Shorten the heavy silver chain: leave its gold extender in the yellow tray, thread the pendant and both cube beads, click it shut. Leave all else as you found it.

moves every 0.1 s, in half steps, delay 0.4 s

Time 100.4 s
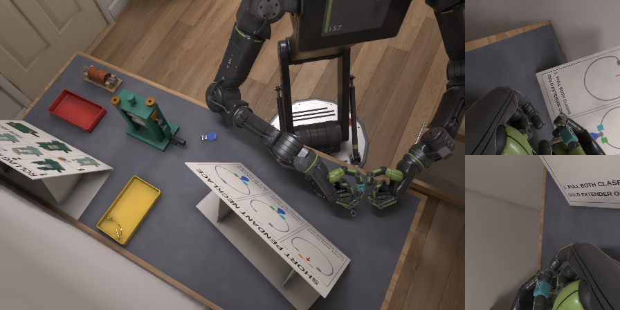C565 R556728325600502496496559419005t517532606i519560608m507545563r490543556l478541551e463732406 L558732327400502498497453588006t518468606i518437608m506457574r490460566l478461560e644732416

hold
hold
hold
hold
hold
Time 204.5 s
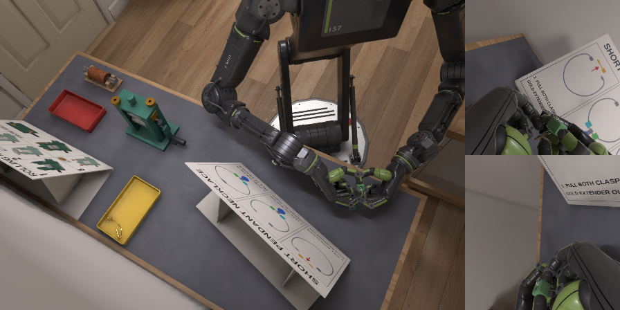C565 R556728325600502496496561421006t518532606i519560608m507545563r490543556l478542551e460730404 L551732327400501498497477597006t517468607i518438608m506457574r490460566l479461559e640734416

L500496504520500501500
L500496504516500501500
L500498504510500498500i499499500
L500498502506500500500
L500498502502500500500
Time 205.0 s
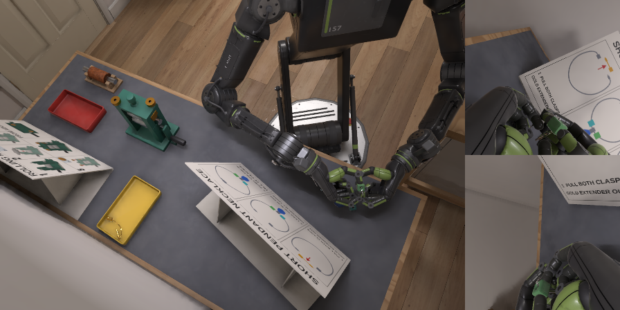C565 R556728325600502496496561421006t518532606i519560608m507545563r490543556l478542551e460730404 L551732328400501498497466594006t517468607i518438608m506457574r490460566l479461559e640734415

hold
Li500501500
hold
hold
hold
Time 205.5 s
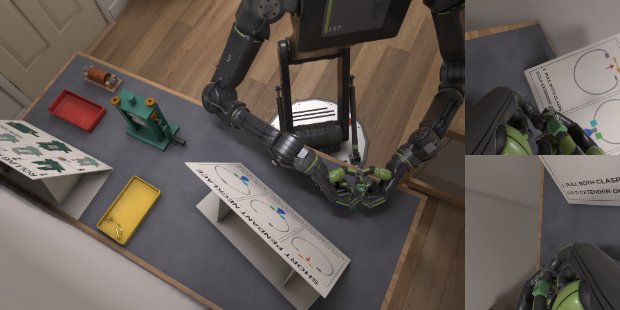C565 R556728325600502496496561421006t518532606i519560608m507545563r490543556l478542551e460730404 L551732328400502498497461592006t517468607i518437608m506457574r490460566l479461559e640734415

hold
hold
hold
L504496502
L504494502
hold
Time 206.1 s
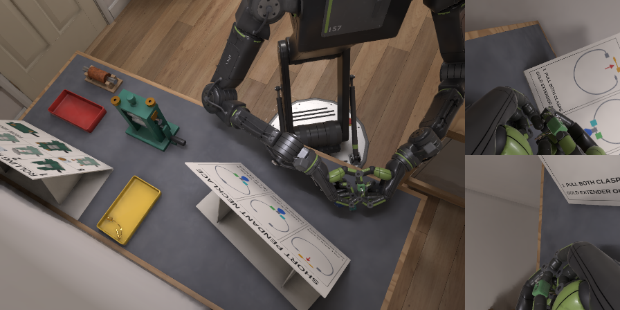C565 R556728325600501496496561421006t518532606i519560608m507545563r490543556l478542551e460730404 L551732328400502498497461592006t518468607i518438608m506457574r490460566l479461559e640734415

hold
hold
Lt500495500i501505500
hold
Li501506500
Li500506500
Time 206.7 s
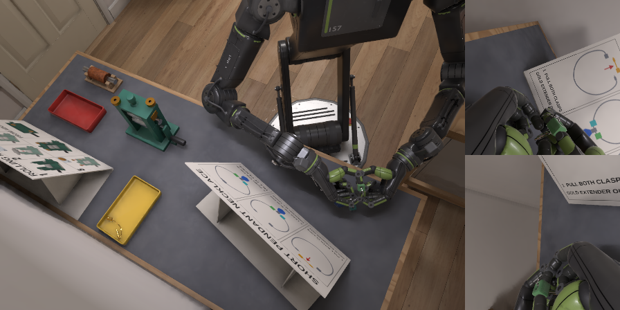C565 R556728325600502496496561421006t518532606i519560608m507545563r490543556l478542551e460730404 L551731328400502498497461592006t518468607i518438608m506457574r490460566l479461559e640734415

Li500505500
Lt500499500i501506499
Lt500498498i501505497
Lt502489493i503512492m500500498r500500497l500500498
Lt503481487i504518486m500500497
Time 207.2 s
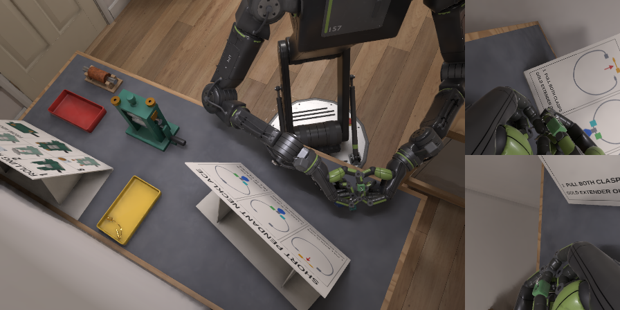C565 R556728325600502496496561421006t518532606i519560608m507545563r490543556l478542551e460730404 L551731328400502498497461592000t517463607i519446609m506457574r490460566l479461559e640734415

Lt503479487i504519486m500500497r500500497l501500497
Lt503483490i504516488m500500497r500500497
Lm500500497r500500497l501499498
Lt503482489i504517487m500500497r500500497l500500498
Li504518486m500500497r500500497l500500498
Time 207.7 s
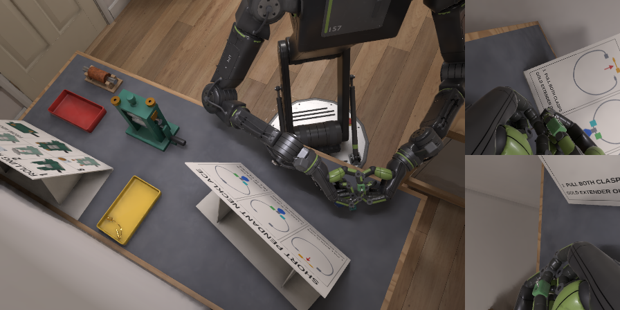C565 R556728325600502496496561421006t518532606i519560608m507545563r490543556l478542551e460730404 L551731328400502498497461592000t518461605i519449607m506457571r490460563l479461557e640734415

Lt503481488m500500497l500500498
R500496502
R500490500 Lt503480487i504519485m500500497r500499498l500499498
R500484496
R500482492e497490486
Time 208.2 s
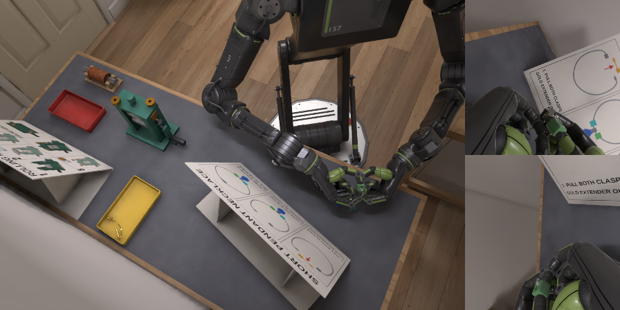C565 R556728325600501496496561421006t518532606i519560608m507545563r490543556l478542551e460730404 L551731328400502498497461592000t518461605i519449607m507457567r490460559l479460554e640734415

R498482492 Lm500499499r500499499l500499499
R494482494
R490484496
R486486497 Lm500499499r499499499
R486488497
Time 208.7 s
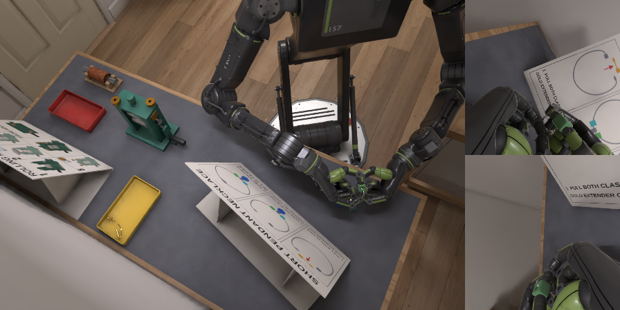C565 R556725324600501496496561421006t518532606i519560608m507545563r490543556l478542551e460728402 L551731328400502498497461592000t518461605i519449608m507457564r490459557l478459552e640734415

hold
R498496500
L502498502
hold
hold
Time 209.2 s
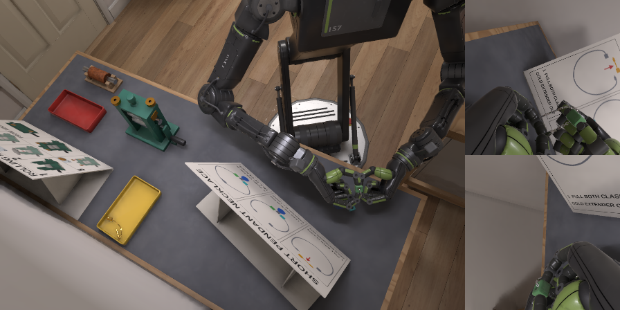C565 R553722322600501496496561421006t518532606i519560608m507545563r490543556l478542551e458726401 L551731328400502498497461592000t517461605i519449608m507455562r490458556l478459551e640734415

hold
hold
hold
Ri501492497
Rt500501499i500497498m500499504r500499502l500499501
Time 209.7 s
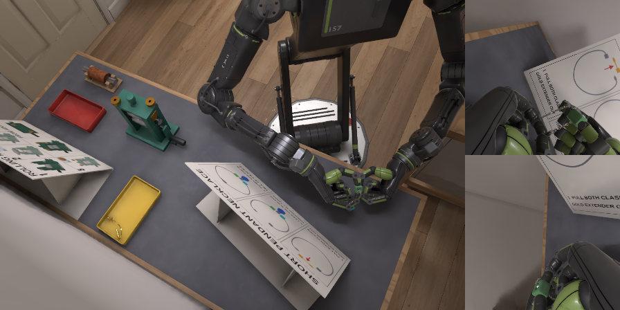C565 R553722322600501496496561421006t518532606i519560608m507545563r490543556l478542551e458726401 L551731328400502498497461592000t517461605i519449608m507455562r490458556l478459551e640734415

Rt499496500i499505499m500498507r500499503l501499504
Rt499493501i498509499m500499506r500499506l501498508
Rt499492500i498509499m499499508r500499505l501498506
Ri499505500l500499504
Rt500498500m500500504r500500502
Rr500500502l500500501
Rr500500502
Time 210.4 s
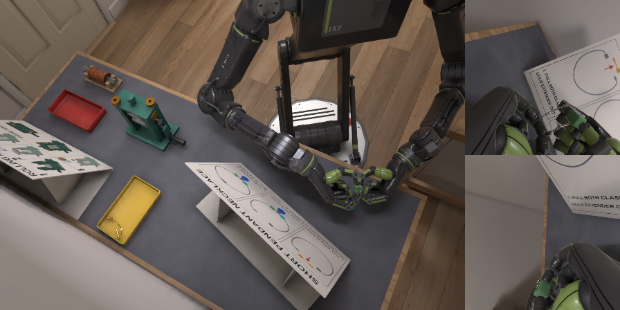C565 R553722322600501496496561421013t517527607i518567608m507544569r490541561l479540557e458726401 L551731328400502498497461592000t517461605i519449608m507455562r490458556l478459551e640734415

Rr500500502
hold
Rr500499501
hold
hold
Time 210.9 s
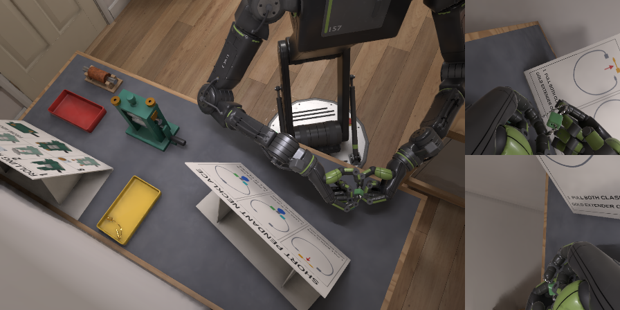C565 R553722322600501496496561421018t517524607i517570608m506543574r490541564l478539559e458726401 L551731328400502498497461592000t517461605i519449608m507455562r490458556l478459551e640734415

R476498503t500503500i500498500 L500490498506500500500
R456496502496498502500t500505499i500495500 L502482494514500501500
R460492502490490507500t500505500 L500476492518500499500
R482488503483480511500i500497500 L500476490520500499500
R502484502477476513500t500500499i500499499 L502476490520500499500
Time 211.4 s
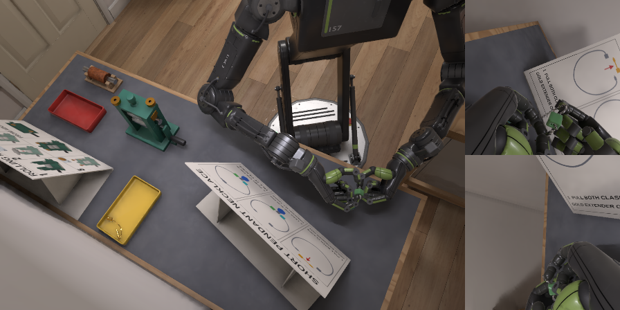C565 R553722322600501496496561421018t517524607i517570608m506543574r490540566l478539559e457726401 L551731328400502498497460592000t517461605i519449608m507455562r490458556l478459551e640734415

R510484500475474515500t500501500i500499500 L504476490518500499500
R516482503475474515500t500499499i500498499 L502478492516502501500
R516482503477474515500t500501500i500499500 L500482496512502501500
R518482503477474515500i500498500m500500499 L500490498506500500500
R518484503475476515500t500499501i500501501m499500500
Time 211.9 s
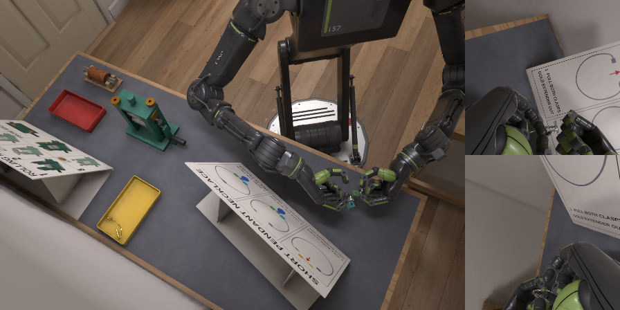C565 R546720323599510510503549413011t517529606i518565607m506543574r490540566l478539559e452719398 L551726325400503498497445584000t517461605i519449608m507455562r490458556l478459551e640731409

R520484503475476515500t500500501 L502498502
R520484503477474515500i500501500m500500501
R520482503477474515500
R520484503475474515500
R518484503475476515500
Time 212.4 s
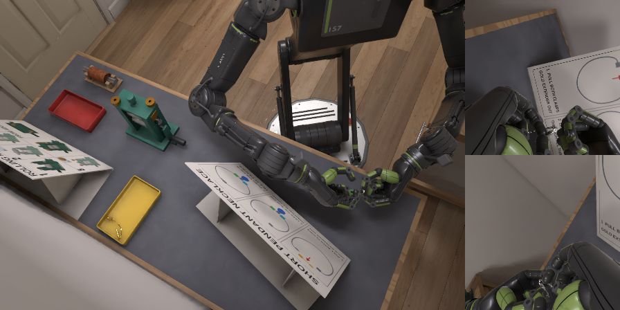C565 R550717324592527528519531407010t517529606i518564608m506543574r490540566l478539559e455716390 L551724324400503499498439579000t517461605i519449608m507455562r490458556l478459551e639730406

R518484505477476515500
R518484505477474515500
R516484505475474515500
R516484505475474513500
R514484507477474513500
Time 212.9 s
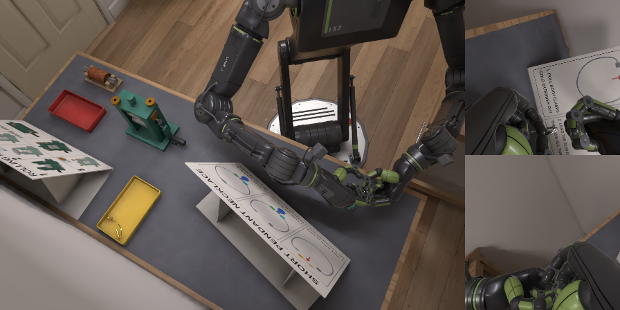C565 R555714325579547540538514409010t517529607i518565608m506543575r490540566l478539559e460712382 L552724324400503499498439579000t517461605i519449608m507455562r490458556l478459551e639730406

R512484509477472513500
R510486508477472513500
R510486508477472513500
R507488510477472511500
R503488512479472511500
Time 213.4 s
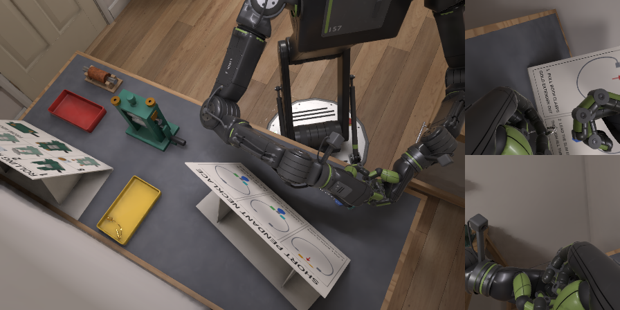C565 R558710326561565545559501419010t517529607i518565608m506543575r490540566l478539559e466707374 L552724324400503499498439579000t517461605i519449608m507455562r490458556l478459551e639730406

R501490512482472509500
R500492508488482505500
R500496504
hold
hold
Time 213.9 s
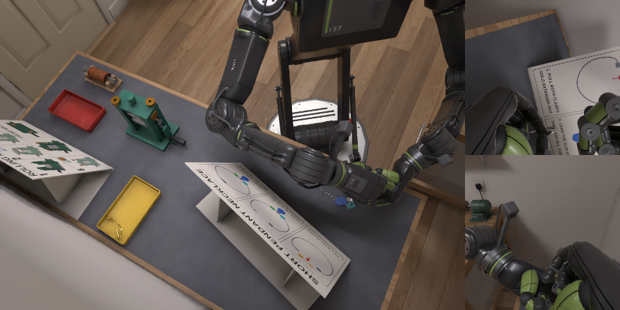C565 R559708328541580544578494438010t517529607i518565608m506543575r490540566l478539559e471702369 L552724324400503499498439579000t517461605i519449608m507455562r490458556l478459551e639730406

R498494508492488504500
R495492514484474507500
R493492516482468509500
R489494515482468509500
R483494517482468507500
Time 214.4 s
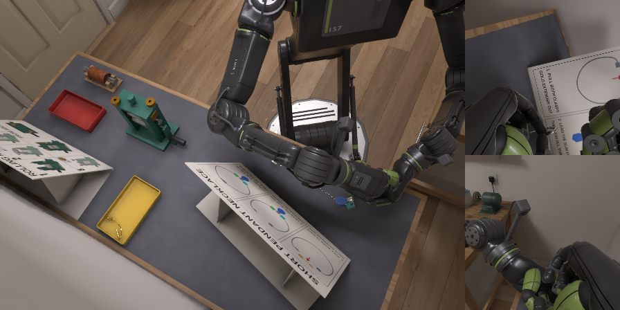C565 R559708328537582543582493443010t517529607i518565608m506543575r490540566l478539559e471701368 L552724324400503499498439579000t517461605i519449608m507455562r490458556l478459551e639730406

R479496519484466507500
R475498521486466507500
R473498521488466505500
R469502522488464505500
R467504522488464503500
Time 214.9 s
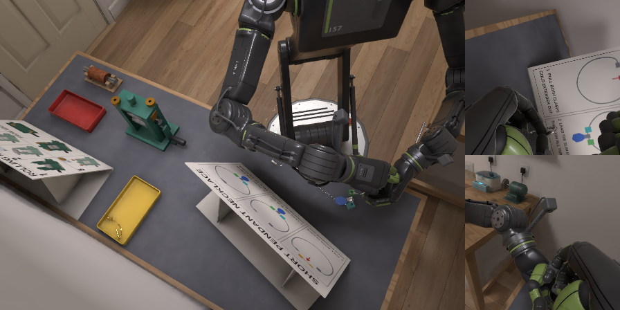C565 R555707332519591536595492471010t517529607i518565608m506543575r490540566l478539559e473697366 L552724324400503499498439579000t517461605i519449608m507455562r490458556l478459551e639730406

R465508522488464503500
R463510524488466503500
R459516524488466503500
R455520526488464501500
R451526526488464499500
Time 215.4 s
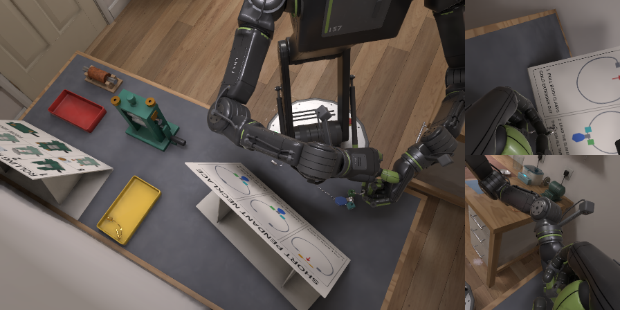C565 R546708337504596528600495504010t517529607i518565608m506543575r490540566l478539559e471696366 L552724324400503499498439579000t517461605i519449608m507455562r490458556l478459551e639730406

R447530525490464500500
R443538527490464500500
R438546529490464498500e455502528
R432554529492464496500e444494533
R426560528492464496500
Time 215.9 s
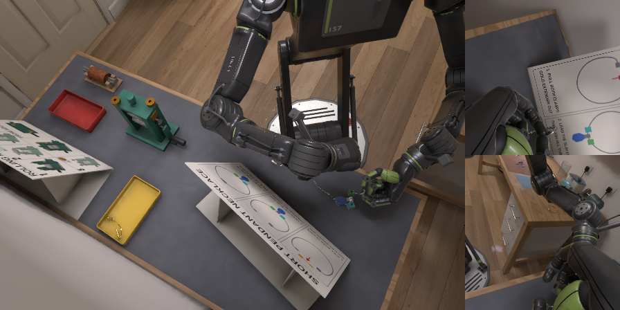C565 R534714343496599516593498536010t517529607i518565608m506543575r490540566l478539559e465698370 L552724324400503499498439579000t517461605i519449608m507455562r490458556l478459551e639730406

R425564528492464494500
R426564528492464494500
R431560527494466494500
R441552523496470494500
R457538516496478496500
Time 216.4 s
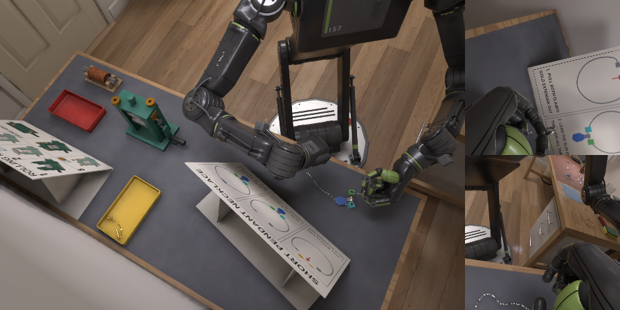C565 R516729349495600506576500565010t517529607i518565608m506543575r490540566l478539559e451699380 L552724324400503499498439579000t517461605i519449608m507455562r490458556l478459551e639730406

R473526511496486500500
R488512507498494500500
R498502504500498500500
R502496502
hold
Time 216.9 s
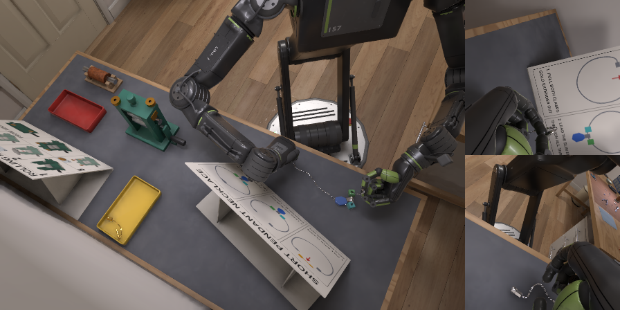C565 R500743354500600500557500582010t517529607i518565608m506543575r490540566l478539559e444701389 L551724324400503499498439579000t517461605i519449608m507455562r490458556l478459551e639730406

hold
hold
R506518506498508502500
R507538510496514504500
R507546512496514504500
R505542510496510502500
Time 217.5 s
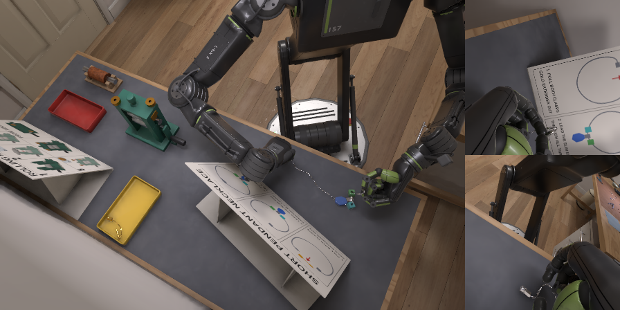C565 R499744355500600500556500583010t517529607i518565608m506543575r490540566l478539559e443701389 L552724324400503499498439579000t517461605i519449608m507455562r490458556l478459551e639730406

R504538506498506500500
R502532504
R504518502
hold
hold
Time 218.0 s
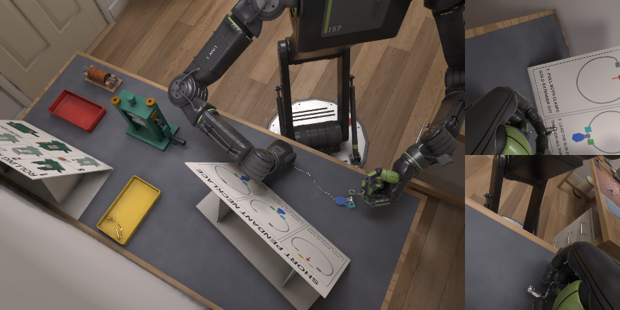C565 R501754356498600497563504577010t517529607i518565608m506543575r490540566l478539559e443704393 L551723324400503499498439579000t517461605i519449608m507455562r490458556l478459551e639730406

Ri499501502
Rt500500499
R500502500
R498498500i499501503
hold
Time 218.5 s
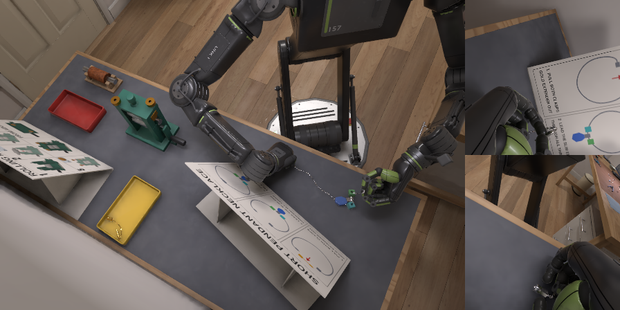C565 R501757357498600498564503577009t517529607i518564606m506543575r490540566l478539559e443705393 L552723324400503499498439579000t517461605i519449608m507455562r490458556l478459551e639730406

R498498500t500500501i499501502
hold
hold
hold
Rt500505500i500494500
Ri501494500
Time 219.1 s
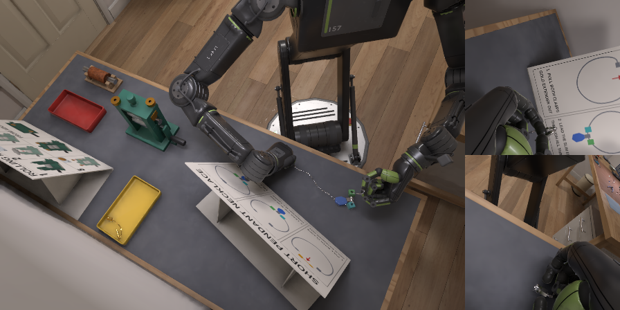C565 R500756356498600498564503577010t517529606i517565608m506543575r490540566l478539559e443705393 L552723324400503499498439579000t517461605i519449608m507455562r490458556l478459551e639730406

Ri501494500
Ri501494500
Rt500501500
Rt500501500i500495500
Rt500498500i500499500
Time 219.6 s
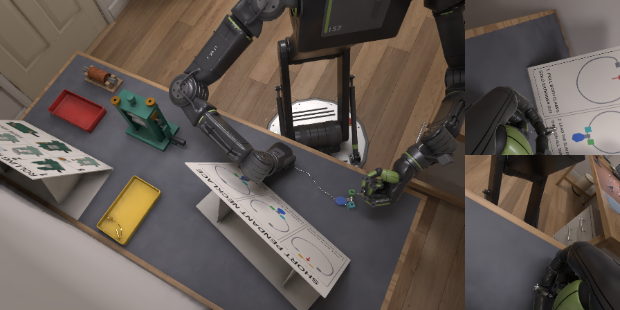C565 R500756356498600497564503577003t517534607i518560608m506543575r490540566l478539559e443705393 L552724324400503499498439579000t517461605i519449608m507455562r490458556l478459551e639730406

Rt500501498i500498498m500500499
Rt501504497i501496497m500500497r500500497l501500498
Rt501506497i501495497
Rm500500497r500500497l501500497
Rt501505498i501494498m500500497r500500497
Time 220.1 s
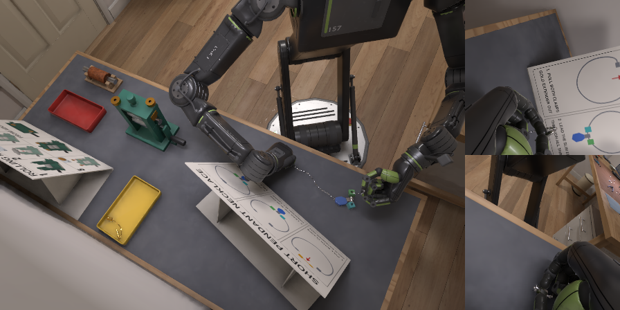C565 R500756356498600497564503577001t517533606i519555608m506543574r490540566l478539559e443705393 L552723324400503499498439579000t517461605i519449608m507455562r490458556l478459551e639730406

Rm500500497r500500497l500500498
Rt500506498m500500497r500500497l500500498
Rm500500497r500500497l500501498
R502486502t501511495i502490494m500500497r500501498l500501498
R502462500500502500500t502518490i503484489m500500497
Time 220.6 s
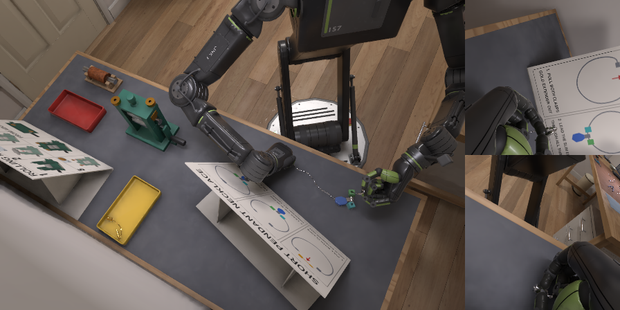C565 R500757356498600497564503577000t518535606i519554608m507543569r490540561l479539556e443705393 L552723324400503499498439579000t517461605i519449608m507455562r490458556l478459551e639730406

R515448487498508502500t503520488i504481486r500501499l500501498 L502496502498500500500
R536452468496518502500t503520487i504480485m500501498r499501498
R557462451496528502500m500501498 L502498502498500500500
R567470437496534504500r500501499l500501499e545500450 L502498502498500500500
R569474435496536504500m500501499r500501499 L502498502496500500500
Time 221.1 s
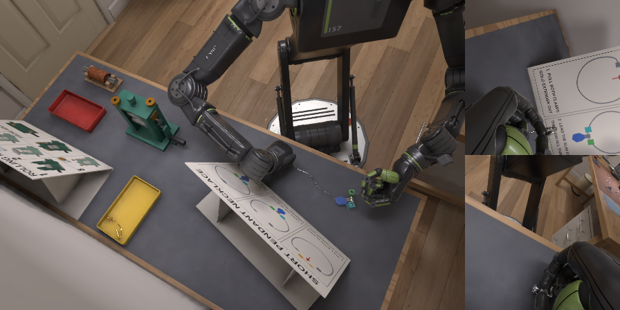C565 R501750355497600497566504575000t517536606i519555608m507544565r490541558l479541553e443703392 L551723324400503499498440580000t517461605i519449608m507455562r490458556l478459551e639730406

R567476439496538502500
R563478449498538500500 L502498502496500500500
R554478463502538496500 L500496502
R545478474506536494500 L500496502496500500500
R539480484508536492500i504479483r500501499 L500496502496500500500
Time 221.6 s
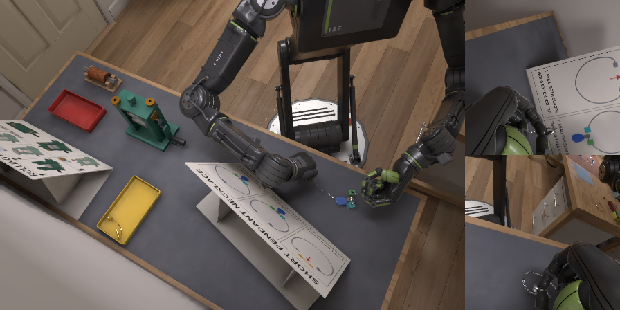C565 R517743339494600496585508552000t517537606i519555609m507545563r490542556l478542551e454703380 L552723324400503499497441581000t517461605i519449608m507455562r490458556l478459551e640730407

R534480492510536491500 L500498502496500500500
R530482499513534489500 L500496502496500502500
R526482503515532487500 L500496502494500502500
R522482505515532487500 L502496502494500500500
R520484509515532487500 L502498502496500500500
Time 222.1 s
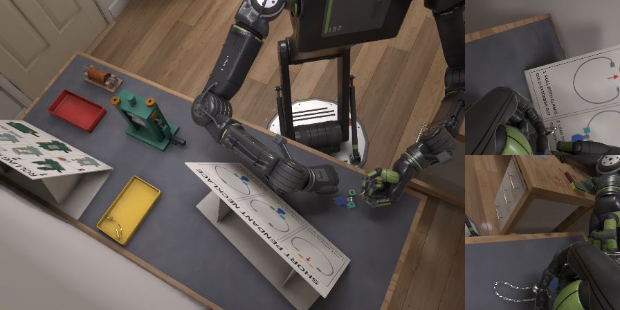C565 R529738332498600504598501521000t517537606i519554609m507545563r490543556l478542551e460705377 L552723324400503499497444583000t517461605i519449608m507455562r490458556l478459551e639730407

R517484511515532487500 L502496502496500500500
R515484513517532485500 L500496502494500500500
R515486515517530485500 L500496502494500500500
R513486517517530485500 L500498502494500500500
R511486517517530485500 L500496502494500500500
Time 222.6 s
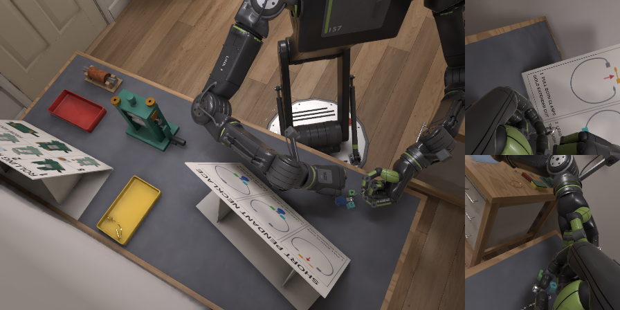C565 R536733334513598517599488490000t517537606i519554609m507545563r490543556l478542551e458708380 L552723324400503499498448585000t517461605i519449608m507455562r490458556l478459551e640730408

R511486517517530485500t503520488i504479483 L502496502494500500500
R511488519517530483500 L502496502494500502500
R511488519517530483500e476506531
R511488519519530483500 L500498502496500500500
R507490516515522489500 L500498502496500500500
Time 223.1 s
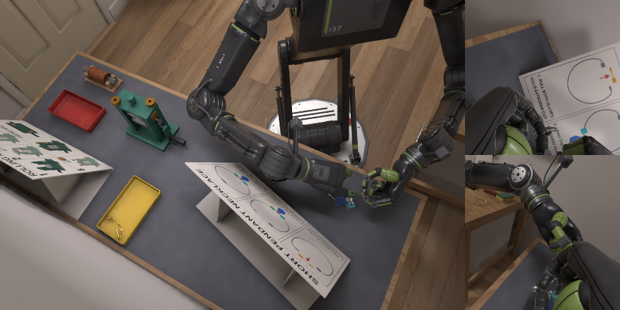C565 R540730338533591525589479461000t517537606i519554609m507545563r490543556l478542551e453711387 L552722324400503499497453588000t517461605i519449608m507455562r490458556l478459551e640731408

R503494510506510494500 L500498502
hold
hold
hold
R506494508508512492500 L502498502496500500500
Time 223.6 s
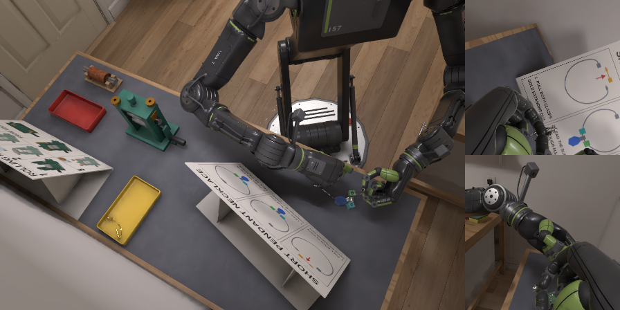C565 R542727342549583528576476440000t517537606i519554609m507545563r490543556l478542551e448712393 L551722324400502499498456590000t517461605i519449608m507455562r490458556l478459551e639731409

R509490514515524487500 L502496502
R509490518519528485500 L502496504496500500500
R509488516519528483500 L500496502494500500500
R509490514521528483500
R509492512521528483500 L500498502496500500500
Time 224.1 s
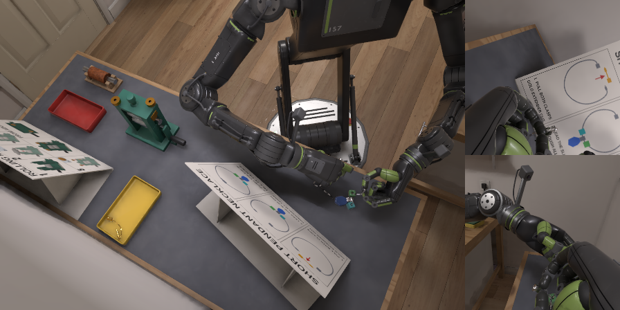C565 R543727343555579528569476432000t517537606i519554609m507545563r490543556l478542551e447713396 L552722323400503499498457590000t517461605i519449608m507455562r490458556l478459551e640731409

R507492510521528483500 L502496502496500500500
R505492510521526483500 L502496502496500500500
R505494510521526483500 L502496502496500502500
R506496506521526481500t504519489i505479482 L502498502496500502500
R506498502523524481500 L502498502496500500500
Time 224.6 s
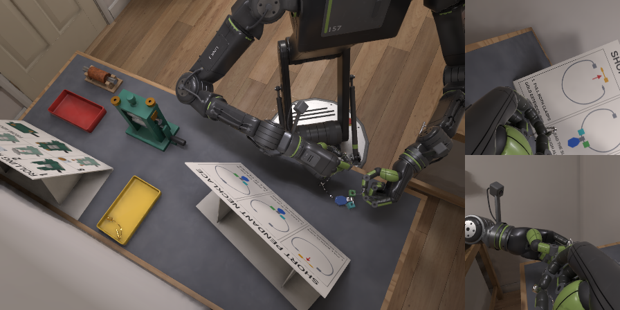C565 R546724346573563524545481413000t517537606i519554609m507545563r490543556l478542551e444715404 L551722323400503498497461592000t517461605i519449608m507455562r490458556l478459551e639731409

R504498500523524481500
R502500496525522481500 L500498500498500500500
R500502492525522481500 L500498500496500500500
R499506486525520479500 L500496502
R497508484525518479500 L502496502498500500500
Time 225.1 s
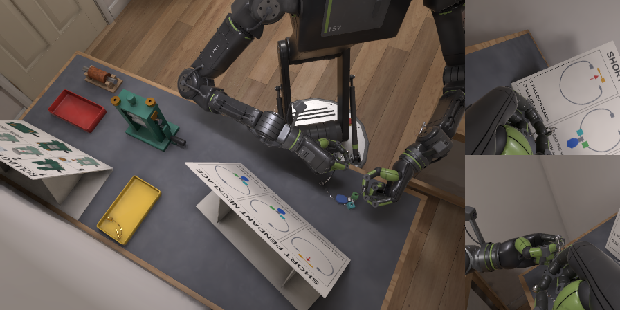C565 R548723346587546517521495402000t518536606i519553608m507545563r490543556l478542551e445720411 L552722323400502498498463593000t517461605i519449608m507455562r490458556l478459551e640732410

R495510480525518479500 L502498502498500500500
R495512478525518479500 L502498502
R495512478525516477500 L500498502498500500500
R495510480525516477500
R495508482523514481500 L500498502498500502500
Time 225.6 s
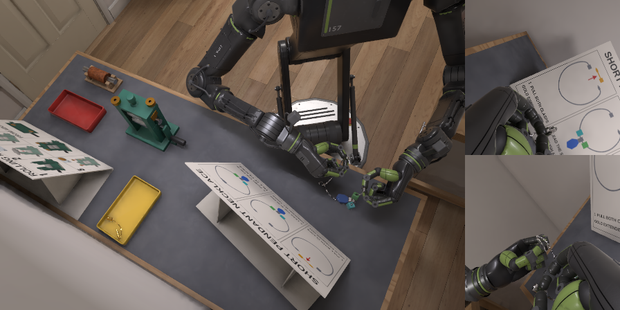C565 R547724341597525508505516401000t518536606i519553608m507545563r490543556l478542551e450727417 L552722323400503498498466594000t517461605i519449608m507455562r490458556l478459551e640732410

R495508484521512485500
R497504488515510489500 L502496502498500500500
R498502494508506492500
hold
hold
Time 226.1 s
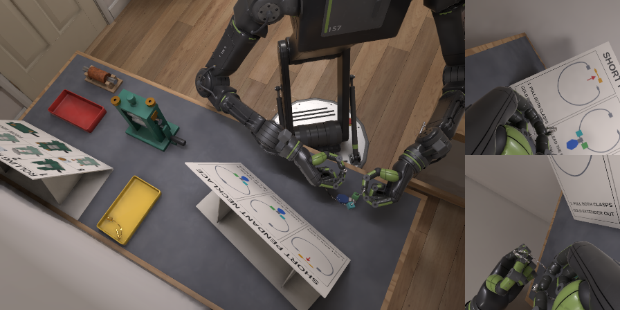C565 R546727335600505498496537407000t518536606i519553608m507545563r490543556l478542551e455732420 L552722323400502498498467594000t517461605i519449608m507455562r490458556l478459551e639732410

R502498502
hold
R504498500500502500500 L500498504
R512502491498502498500 L500498504504500500500
R525508481496502496500 L500496504508500498500
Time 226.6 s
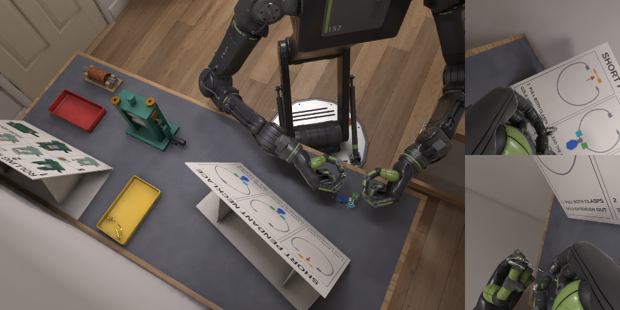C565 R545727334600502496495541409000t518536606i519553608m507545563r490543556l478542551e457733421 L552721323400502498498468595000t517461605i519449608m507455562r490458556l478459551e640732410

R531512474494502494500 L500496502508500498500
R533512474494502494500 L500496502506500498500
R531510476496504494500 L500496502504500498500
R527508477496504494500
R517502485
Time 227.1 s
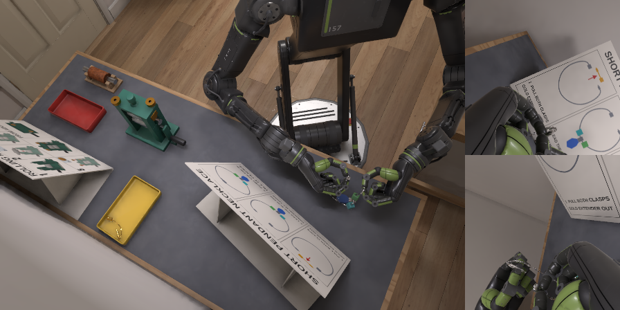C565 R550729330600499494495539408000t518536606i519553608m507545563r490543556l478542551e462735418 L551721323400503499497464593000t517461605i519449608m507455562r490458556l478459551e639731409

R508494490t502522486i505480485
hold
hold
hold
L500502502504500500500
